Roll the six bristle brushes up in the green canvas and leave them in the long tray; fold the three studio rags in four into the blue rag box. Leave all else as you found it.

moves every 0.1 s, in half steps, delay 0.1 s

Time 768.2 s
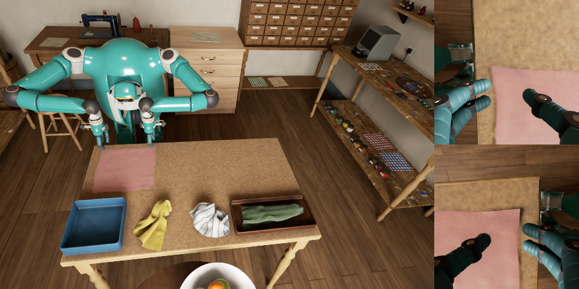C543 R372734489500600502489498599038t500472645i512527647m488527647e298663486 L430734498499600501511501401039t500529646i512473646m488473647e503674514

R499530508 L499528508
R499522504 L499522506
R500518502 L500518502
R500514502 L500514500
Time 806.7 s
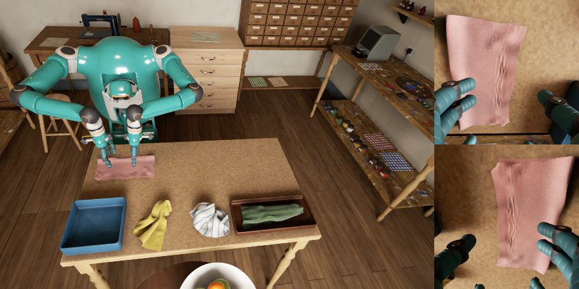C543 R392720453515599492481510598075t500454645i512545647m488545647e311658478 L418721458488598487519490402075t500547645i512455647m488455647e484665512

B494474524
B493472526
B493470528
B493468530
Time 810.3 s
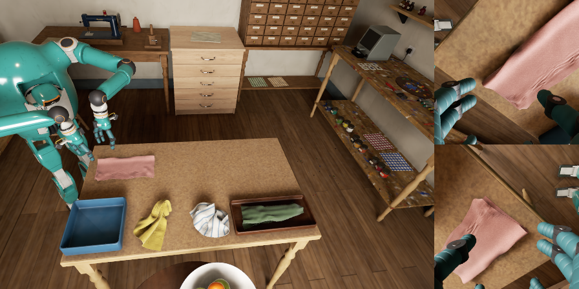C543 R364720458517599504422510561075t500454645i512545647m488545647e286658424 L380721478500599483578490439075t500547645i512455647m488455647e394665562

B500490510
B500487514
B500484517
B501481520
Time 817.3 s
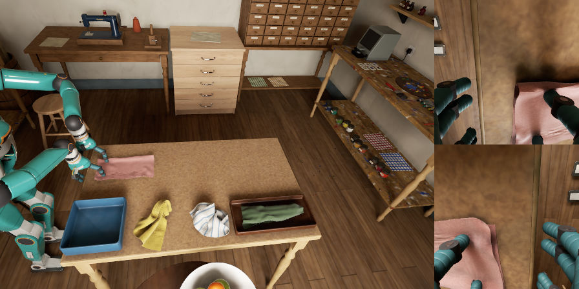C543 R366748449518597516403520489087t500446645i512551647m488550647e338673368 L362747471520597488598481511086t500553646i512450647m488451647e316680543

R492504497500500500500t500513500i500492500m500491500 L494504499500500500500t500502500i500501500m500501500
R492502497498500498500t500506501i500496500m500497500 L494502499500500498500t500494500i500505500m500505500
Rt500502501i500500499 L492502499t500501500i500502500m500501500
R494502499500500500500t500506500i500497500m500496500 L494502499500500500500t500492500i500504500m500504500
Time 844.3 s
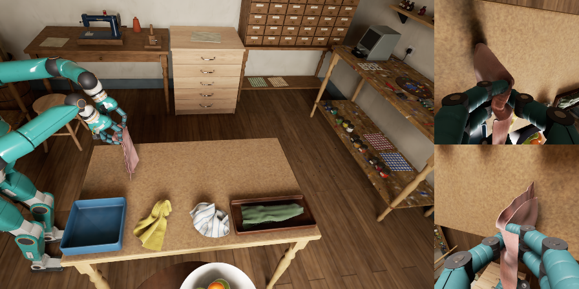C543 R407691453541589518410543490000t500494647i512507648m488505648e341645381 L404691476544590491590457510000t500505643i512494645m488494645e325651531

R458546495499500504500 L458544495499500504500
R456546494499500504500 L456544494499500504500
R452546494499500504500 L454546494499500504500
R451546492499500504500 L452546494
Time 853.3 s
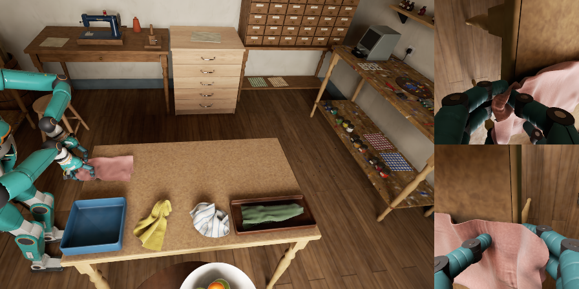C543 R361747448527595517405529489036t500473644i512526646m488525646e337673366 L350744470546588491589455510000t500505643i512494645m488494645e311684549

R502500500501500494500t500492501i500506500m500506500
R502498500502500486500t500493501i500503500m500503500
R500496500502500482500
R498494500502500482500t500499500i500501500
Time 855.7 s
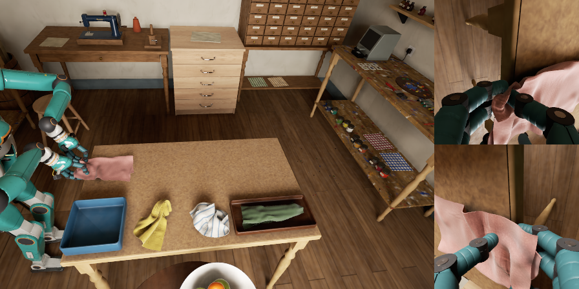C543 R357743448551584520416553490020t500482645i512518646m488518646e336676364 L350744470546588491589455510000t500505643i512494645m488494645e311684549

R496500499500500502500t500504500i500495500m500495500
R496500499500500502500t500503499i500498499m500497499
R494500499499500504500t500500501i500499500m500499500
R496498499t500504500i500496500m500495500
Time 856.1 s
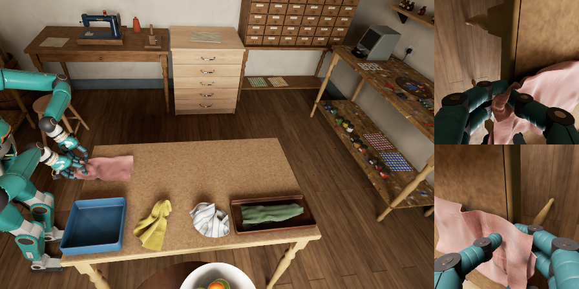C543 R356743448550585519415552490010t500486645i512514646m488513646e336675364 L351744470546588491589455510000t500505643i512494645m488494645e311684549

R496498499500500502500m500496501
R496500501500500502500t500505500i500496500m500496500
Rt500505500i500495500m500495500
R500500500t500504500m500494500
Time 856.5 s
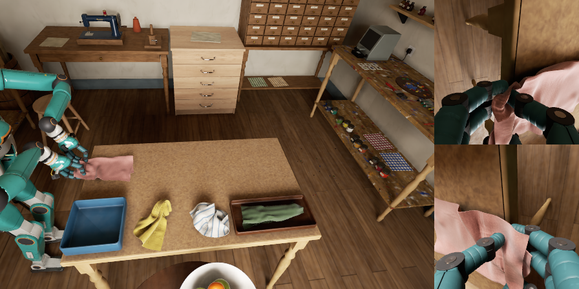C543 R355743448548586519414550490003t500490645i512510646m488510647e336675364 L350744470546588491589455510000t500505643i512494645m488494645e311684549

Rt500505500i500496500
Rt500506500i500495500m500494500
Ri500494499m500493499
Rt500501499i500493499
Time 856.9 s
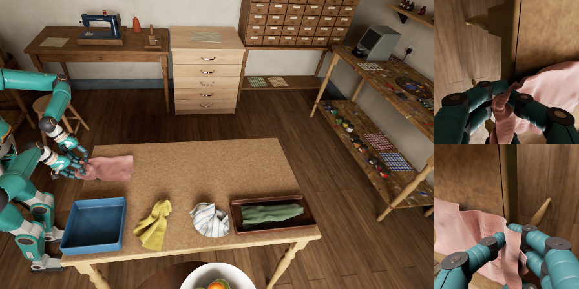C543 R355743448548586519414550490000t500492647i512508647m488507648e336675364 L350744470546588491589455510000t500505643i512494645m488494645e311684549

Ri500492499
Rt500513494i500491496m500489495
Rt500522490i500486493m500485492
Rt500528485i500483490m500481489
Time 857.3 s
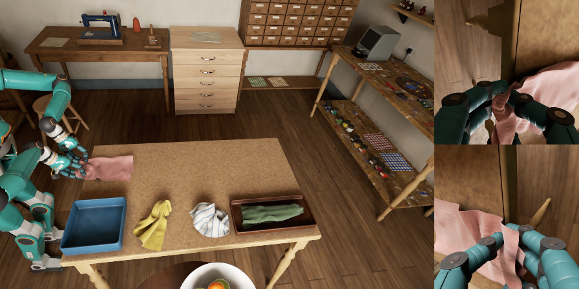C543 R355743448548586519414550490000t500490647i512505648m488504648e336675364 L350744470546588491589455510000t500505643i512494645m488494645e311684549

hold
hold
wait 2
R502492500499500504500 L504490501
R506484501499500508500 L510482501499500504500
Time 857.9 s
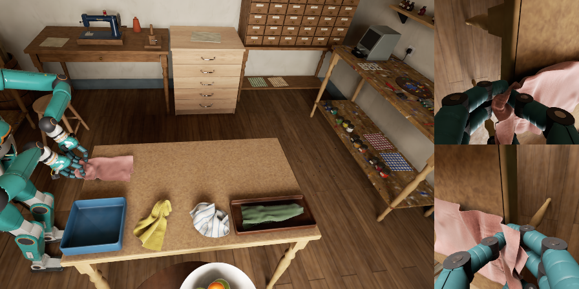C543 R355743448548586519414550490000t500493647i512506647m488504648e336675364 L350744470546588491589455510000t500505643i512494645m488494645e311684549

R512476500499500510500 L514474502499500506500
R512474500499500510500 L516472502499500506500
R514470500499500510500 L518466504499500506500e512468502
R514468500498500512500 L518464504499500508500
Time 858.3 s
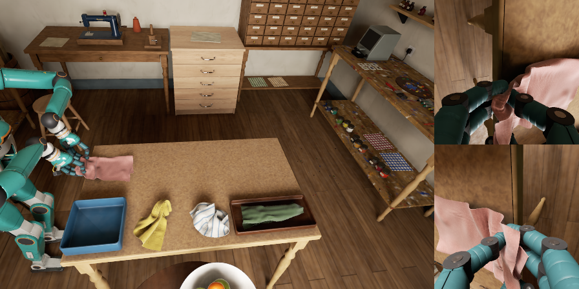C543 R358738448542589518411544490000t500493647i512506647m488504648e337671364 L353738470542590491590459510000t500505643i512494645m488494645e312680549

R516466502499500510500 L520464503499500506500
R518464502499500508500 L522462503499500504500
R520462503e504468501 L522460503499500504500
R522458503499500504500e504466501 L524456503499500504500
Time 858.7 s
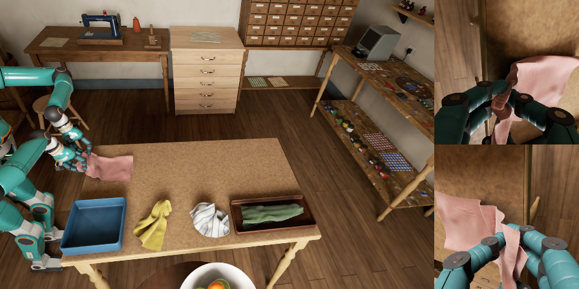C543 R361731448535592518408537489000t500493647i512506647m488504648e338665364 L358730471539592490592462510000t500505643i512494645m488494645e315674549

R526454503e504468502 L526452503
R530452504500500502500e502470502 L530450504500500502500
R532448504500500502500 L532448504500500502500
R532444504500500502500 L532446504500500502500
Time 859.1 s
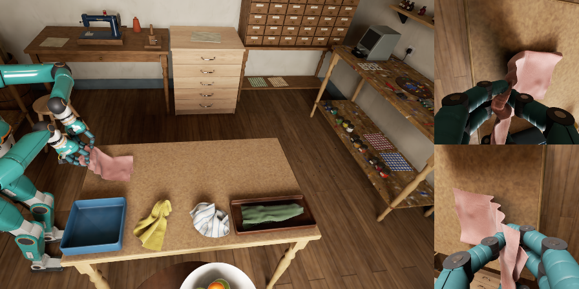C543 R367720449534592518407536489000t500493647i512506647m488504648e339658364 L364719471537593490593464510000t500505643i512494645m488494645e316667548

R530446504500500502500 L530448504500500502500
R530444504 L530446504
R526448503 L526448503
R524448503500500500500 L522448503
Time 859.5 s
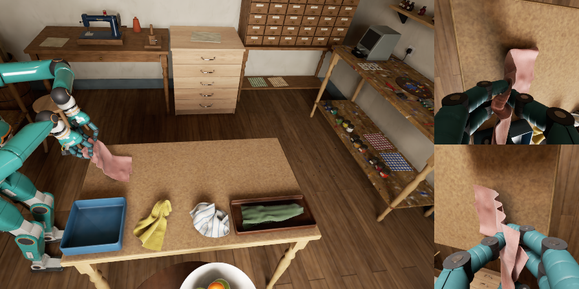C543 R374709450533593518407535489000t500493647i512506647m488504648e339652365 L370708472536593490593465510000t500505643i512494645m488494645e318661546

R520450503 L518450502
R516450502 L516452502
R514450502 L516450502
R514450502500500498500 L516448502
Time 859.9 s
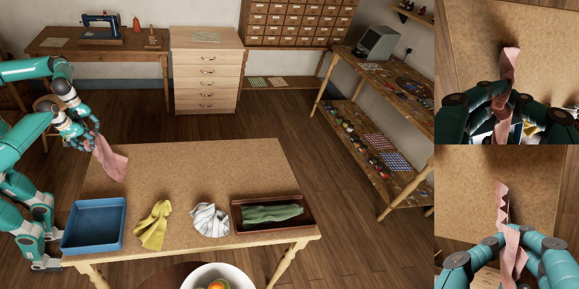C543 R378698450532593518407534489000t500493647i512506647m488504648e339647367 L374697472536593490593465510000t500505643i512494645m488494645e319655545

R514448502 L514448502500500498500
R514450502500500498500 L512450502
R512452502500500498500 L512452504500500498500
R512456504500500498500 L512454502
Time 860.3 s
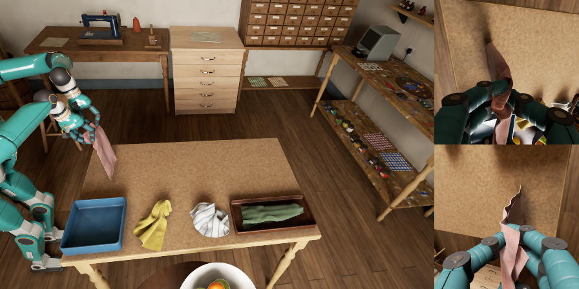C543 R381685450534592518407536489000t500493647i512506647m488504648e339640369 L378685473537593490593464510000t500505643i512494645m488494645e320648542

R510460501500500498500 L510460501500500498500
R508464501500500498500 L508464501
R506470501500500498500 L506472501500500498500
R504476501500500498500 L506478501
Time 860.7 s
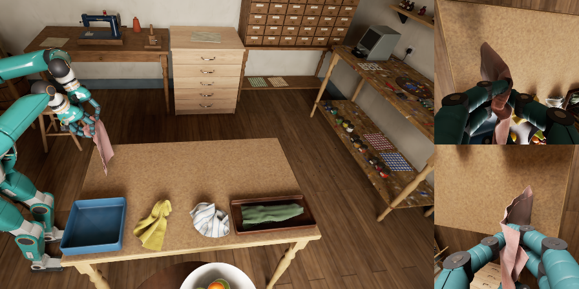C543 R383678451535592518408537490000t500493647i512506647m488504648e338638370 L379678473538592490592463510000t500505643i512494645m488494645e320645541

R502488500 L504488501
hold
L500500500
hold
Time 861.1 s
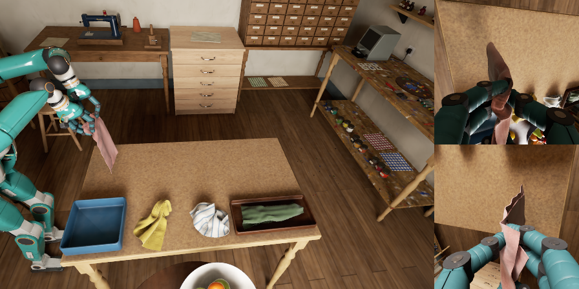C543 R383676451535592518408537490000t500493647i512506647m488504648e338636370 L380675473538592490592463510000t500505643i512494645m488494645e320643540

hold
hold
hold
hold
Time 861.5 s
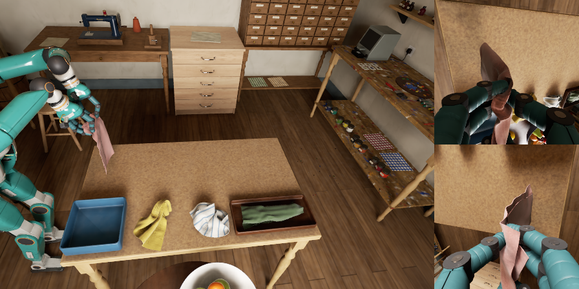C543 R383676451535592518408537490000t500493647i512506647m488504648e338636370 L380675473538592490592463510000t500505643i512494645m488494645e320643541

hold
hold
hold
hold
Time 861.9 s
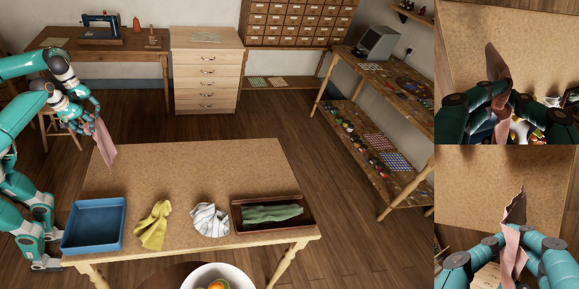C543 R383676451535592518408537490000t500493647i512506647m488504648e338636370 L380675473538592490592463510000t500505643i512494645m488494645e320643541

hold
R492496499 L490496499
R480492497 L480492497500500498500
R472488496500500498500 L472486496
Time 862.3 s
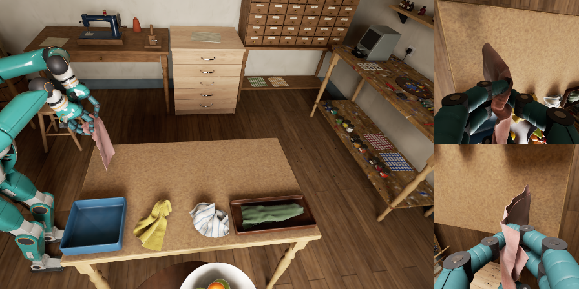C543 R381675451535592518408537489000t500493647i512506647m488504648e338635370 L378675473539592490592462510000t500505643i512494645m488494645e320643541

R468488496e494482487 L468486496
R465486493 L464486495
R463486493500500500500 L462484495500500498500
R462482495500500498500 L460482495
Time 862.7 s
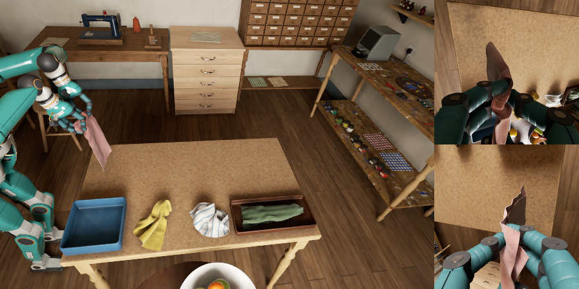C543 R375673450536591518408538490000t500493647i512506647m488504648e337633367 L372672472539591490592462510000t500505643i512494645m488494645e319641543

R460482495 L458484495
R461484493 L460484495500500500500
R463486493500500498500 L464484495
R466488496 L466486496500500500500
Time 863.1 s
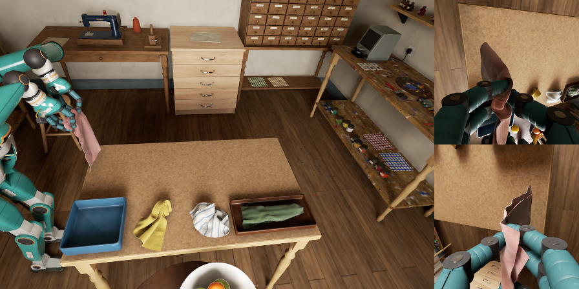C543 R366669449537591519409540490000t500493647i512506647m488504648e335630365 L363668471541591490591460510000t500505643i512494645m488494645e318639545

R470488496 L470488496500500498500
R476490497498500500500 L476490497
R482492498 L482492498
L490496499
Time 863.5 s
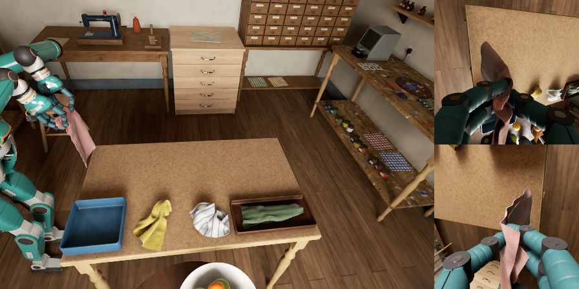C543 R360666448539590518409541489000t500493647i512506647m488504648e334628364 L357665471542590490591459510000t500505643i512494645m488494645e317637546

hold
R500500500
hold
hold
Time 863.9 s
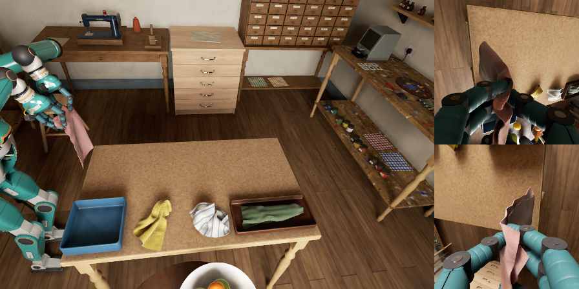C543 R360666448538591518409540489000t500493647i512506647m488504648e334627364 L356665470541590490591459510000t500505643i512494645m488494645e317637546

hold
B500497500
B501494500
L500500498 B501490500
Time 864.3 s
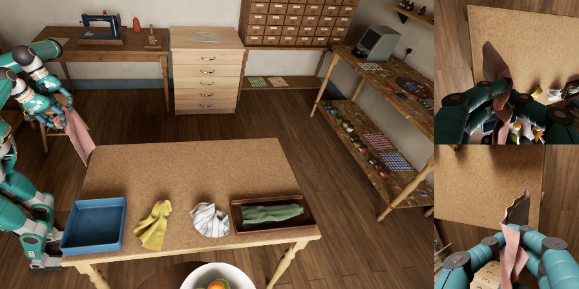C543 R360666448538591518409541489000t500493647i512506647m488504648e334627364 L356665470541590490591459510000t500505643i512494645m488494645e317637545

B502486500
B502482500
B502478500
B503475500
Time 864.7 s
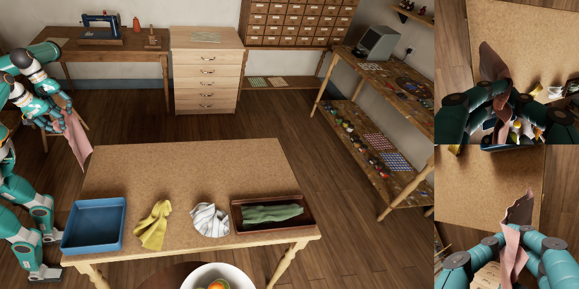C543 R361666441538591518409540489000t500493647i512506647m488504648e335627358 L358665464541590490591459510000t500505643i512494645m488494645e318637540

B504472501
B504469501
B503467500
B504466500
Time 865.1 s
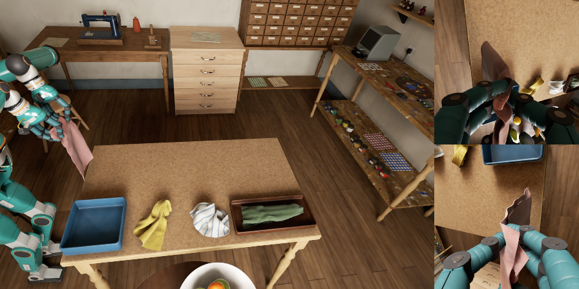C543 R364666429538591518409540489000t500493647i512506647m488504648e338627346 L361665451541591490591460510000t500505643i512494645m488494645e321637528

B504464500
B504463500
B504462500
B505461500
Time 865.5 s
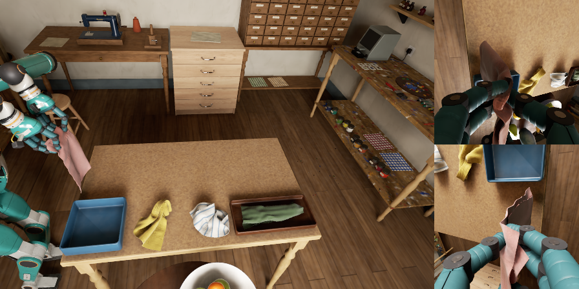C543 R368666413538591518409540489000t500493647i512506647m488504648e342627331 L364665436541591490591460510000t500505643i512494645m488494645e324637513

B505461500
B504462500
B504463500
B504465500
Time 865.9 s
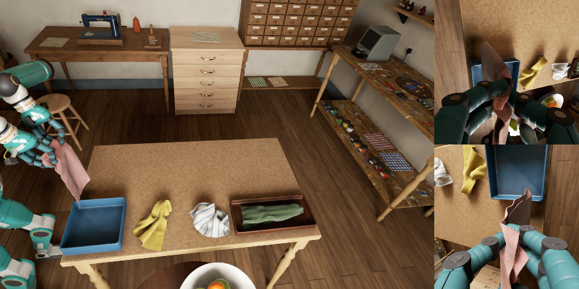C543 R372666397538591518409540489000t500493647i512506647m488504648e346627315 L368665419541591491591460510000t500505643i512494645m488494645e328637497

B504466500
B504469500
R500500500 B503471500
B503474500
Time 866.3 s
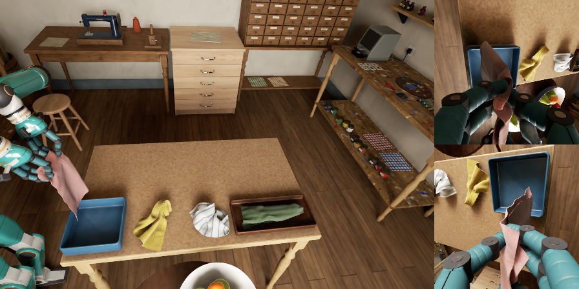C543 R375666383538591518409540489000t500493647i512506647m488504648e349627300 L372665405541591491591459510000t500505643i512494645m488494645e332637482

B503477500
B502481500
B502485500
B501489501
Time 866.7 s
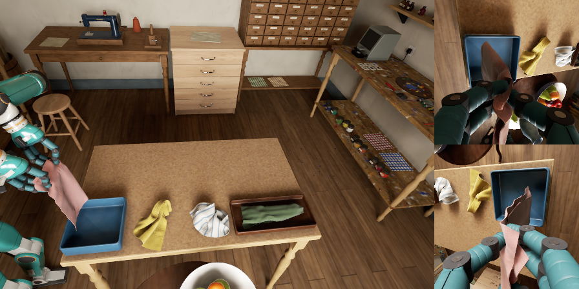C543 R377666373538591518409540489000t500493647i512506647m488504648e351627290 L374665396541591491591460510000t500505643i512494645m488494645e334637472

B501492501
hold
hold
hold
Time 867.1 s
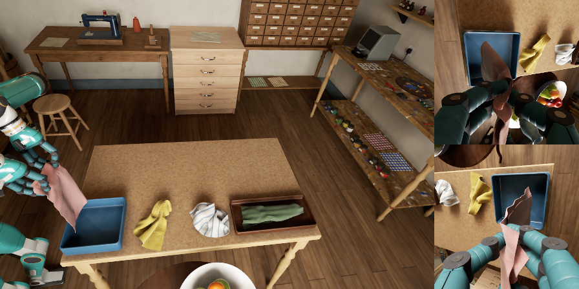C543 R378666371538591518409541489000t500493647i512506647m488504648e352627287 L374665393541591491591459510000t500505643i512494645m488494645e335637469

hold
hold
hold
hold
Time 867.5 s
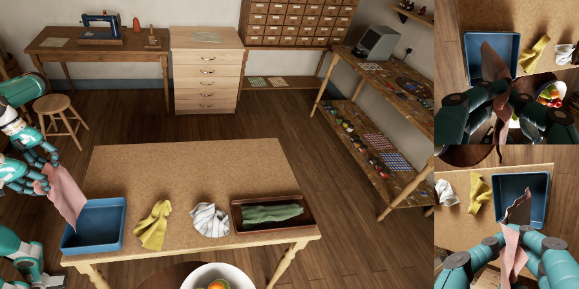C543 R378666371538591518409541489000t500493647i512506647m488504648e352627287 L374665394541591491591459510000t500505643i512494645m488494645e334637469

hold
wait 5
R496508497 L496508497
R493518495 L493518495
R491524495 L491526495
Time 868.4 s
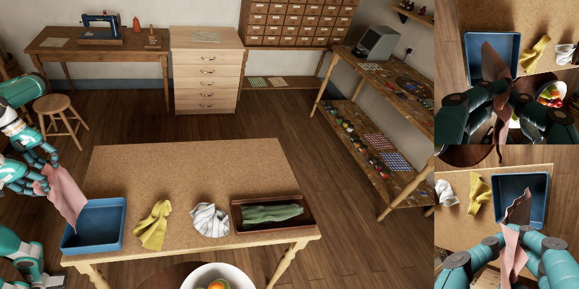C543 R377667371538591518409541489000t500493647i512506647m488504648e352628287 L374667393541590491591459510000t500505643i512494645m488494645e335637469

R491528495 L489530494
R489530492 L489532492
R489530492 L489532492
R493530495502502500500 L493532495
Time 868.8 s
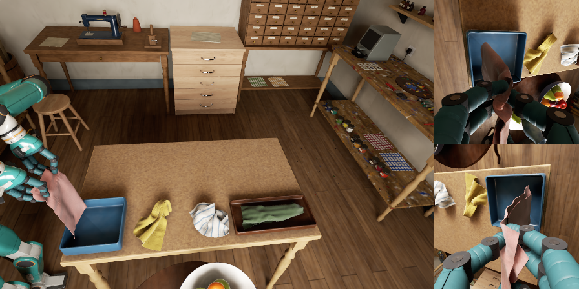C543 R375673370538591518409541489000t500493647i512506647m488504648e353630285 L372673392542590491591459510000t500505643i512494645m488494645e335640469

R496528497 L494532497
R498526498500500500500 L498528500
R500526500 L500526500
R502524500 L504524501
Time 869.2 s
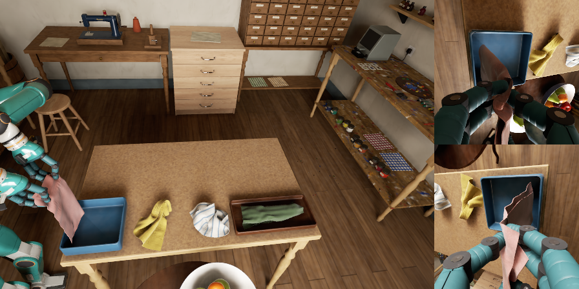C543 R374680369539590519409541490000t500493647i512506647m488504648e353634284 L371680392542590490591459510000t500505643i512494645m488494645e335644470

R506524501 L506524501
R508524501 L508524501
R508524501 L508524501
R512524502 L512526502
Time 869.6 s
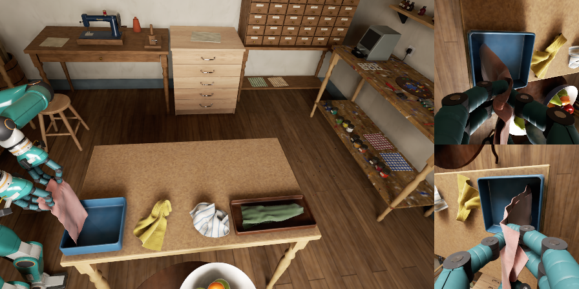C543 R375685369538590518409541490000t500493647i512506647m488504648e354637284 L372685392541591490591459510000t500505643i512494645m488494645e336647470

R516528502 L516528504
R522528503500500502500 L522528505
R524526503 L526526503500500502500
R528526504 L528526504
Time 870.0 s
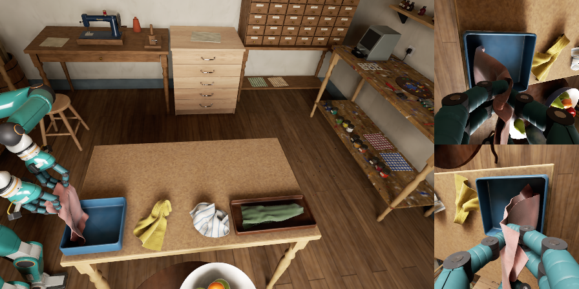C543 R379690370538591518409540490000t500493647i512506647m488504648e355640284 L376691392541591490591460510000t500505643i512494645m488494645e336650470

R528528504500500502500 L528528504
R528528504 L528528504500500502500
R528528504 L526528503
R528526504 L528528504
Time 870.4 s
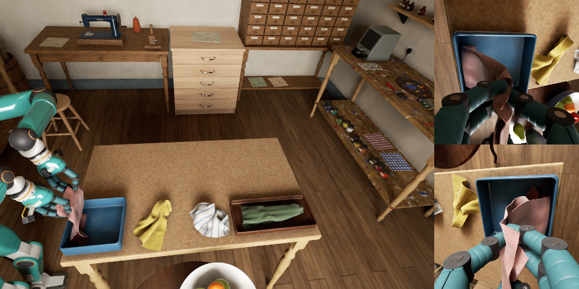C543 R385697370537591518408539489000t500493647i512506647m488504648e356644285 L382697393539591490592462510000t500505643i512494645m488494645e336654470

R528526504502500502500 L530528504
R530528504e503510506 L530528504
R530528504 L528528504
R530524504 L528526504500500502500
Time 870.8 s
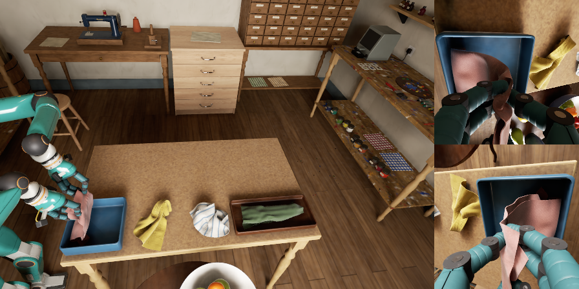C543 R391703371536592518408538490000t500493647i512506647m488504648e357648286 L388703393539591490592462510000t500505643i512494645m488494645e337658469

R528526504500500500500 L528526504
R528526504500500502500 L530528504
R528528504 L530528504500500502500
R530528504500500502500 L530528504
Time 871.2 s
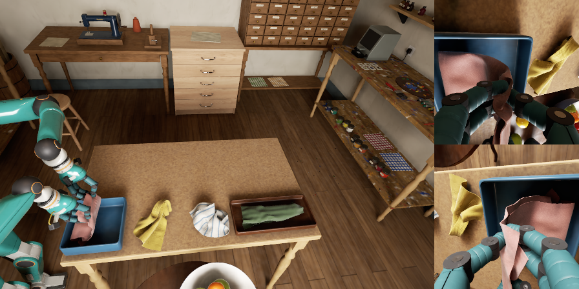C543 R398709372535592518408537489000t500493647i512506647m488504648e358652289 L395710394538592490593463510000t500505643i512494645m488494645e338662466

R530528504500500502500 L530528504500498502500
R528526504500500502500 L528526504
R526524503500500502500 L526524503500500502500
R522520505500500502500 L520522505
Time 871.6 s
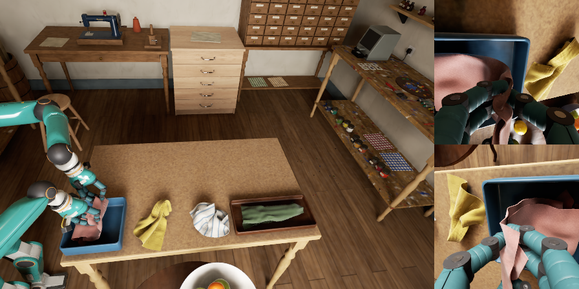C543 R404715373533593518407535489000t500493647i512506647m488504648e359655292 L401715395536593490593465511000t500505643i512494645m488494645e339664464

R516514502 L514516502500500502500
R508508501 L508508501
hold
hold
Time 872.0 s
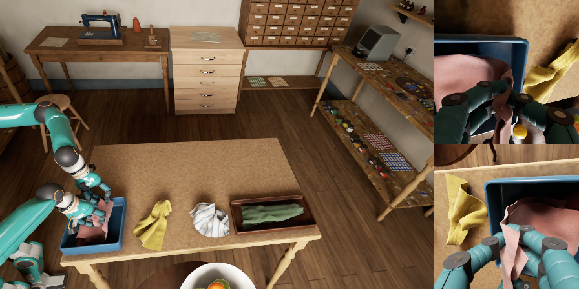C543 R406717373532593518407535489000t500493647i512506647m488504648e359657293 L403717395535593490593466511000t500505643i512494645m488494645e339665462

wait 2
R500488500 L500488500
R498476500500500498500 L498476500500500498500
R496464499 L496464499501500496500
R494462499500500498500 L496462499501500496500
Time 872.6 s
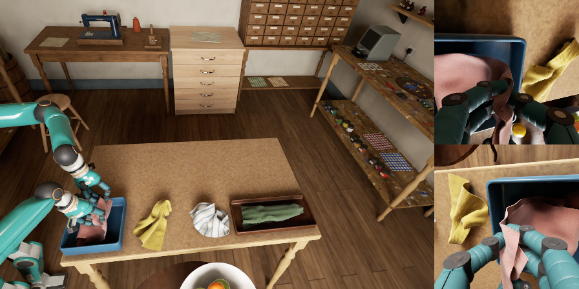C543 R406715373533593518407535489000t500493647i512506647m488504648e359655293 L403715395536593490593465511000t500505643i512494645m488494645e339664463

R496458497501500496500 L496458499501500496500
R496456497501500496500 L496456499501500496500
R496452499501500496500 L496454499501500496500
R496454499501500496500 L496452499501500496500
